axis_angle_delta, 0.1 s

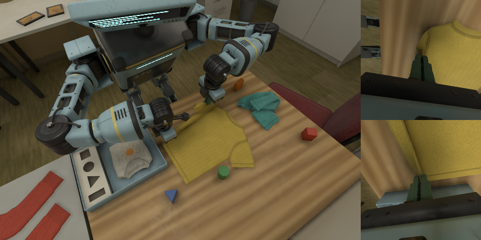R 447 -113 792, -12 0 -99, 99 -1 -12, 4. L 416 125 836, -14 0 -99, 99 0 -14, 4. Base. Camera 813 -212 1456, -51 24 -83, 52 85 -6

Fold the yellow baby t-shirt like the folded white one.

right position: 0.6 0.0 0.2; rotation: 0.03 1.00 0.00 4.5; gripper: 0.6
left position: 2.2 0.0 0.5; rotation: 0.01 1.00 0.00 4.0; gripper: 0.1
base: 0.0 0.0 0.0
